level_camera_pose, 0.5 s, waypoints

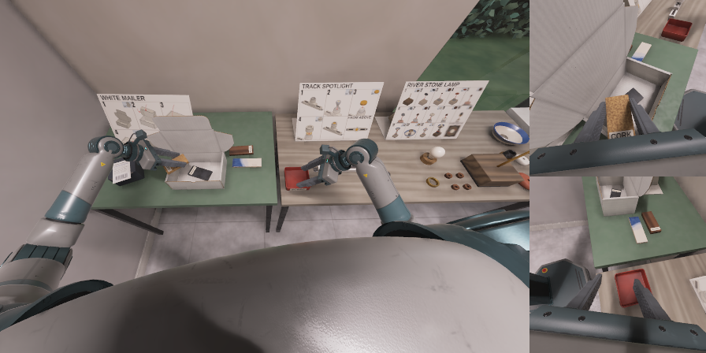R 158 642 356, -50 85 16, 31 0 95, 73. L -378 650 445, 46 80 38, 63 0 -78, 54. Base. Camera 784, 0 87 48, 100 0 0
R539661339450585516531500595073 L405662361546580538563500422054 B500500500

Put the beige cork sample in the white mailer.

R540661339450585516531500595073 L424666363555581521536500407044
